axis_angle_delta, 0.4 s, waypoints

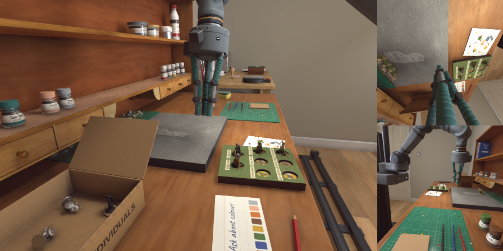R 615 -72 98, 1 26 -96, -80 -58 -17, 17. Base. Camera 489 464 245, 28 -90 -32, -96 -29 -2

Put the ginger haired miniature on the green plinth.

position: 5.5 -1.8 -0.1; rotation: -0.02 -0.51 0.86 36.1
base: 0.0 0.0 0.0
